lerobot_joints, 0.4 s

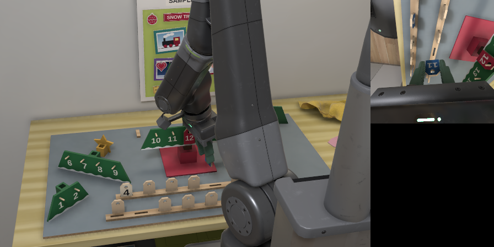R joints -22 28 119 -22 37 -66, 407 20 134, 6 -21 -98, 97 26 0, 30. Torso joints 504. Base. Camera -545 274 838, 83 -17 -53, -19 -98 1
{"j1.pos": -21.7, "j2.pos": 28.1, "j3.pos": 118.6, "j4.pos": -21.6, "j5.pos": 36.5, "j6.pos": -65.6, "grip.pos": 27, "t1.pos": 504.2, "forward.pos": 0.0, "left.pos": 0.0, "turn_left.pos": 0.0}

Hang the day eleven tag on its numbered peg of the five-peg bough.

{"j1.pos": -25.0, "j2.pos": 21.8, "j3.pos": 121.7, "j4.pos": -19.7, "j5.pos": 31.0, "j6.pos": -106.2, "grip.pos": 18, "t1.pos": 504.2, "forward.pos": 0.0, "left.pos": 0.0, "turn_left.pos": 0.0}
